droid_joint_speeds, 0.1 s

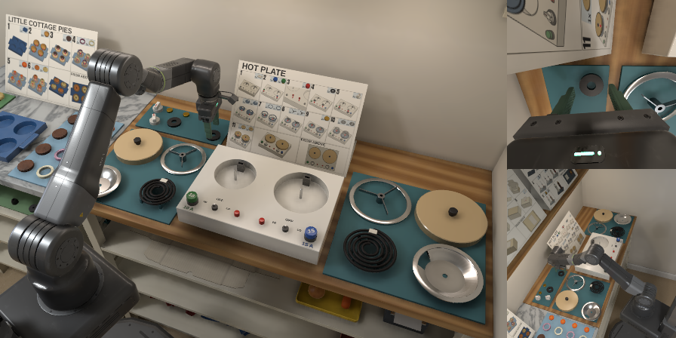R joints -15 62 49 0 69 82, 733 111 46, 0 -1 -100, -92 -39 0, 64. Torso joints 480. Base. Camera -101 -733 1019, 55 44 -71, 62 -79 -1

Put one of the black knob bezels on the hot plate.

[0.01, 0.05, 0.02, 0.00, -0.08, 0.00, 0.42, 0.000, 0.000, 0.000, 0.00]
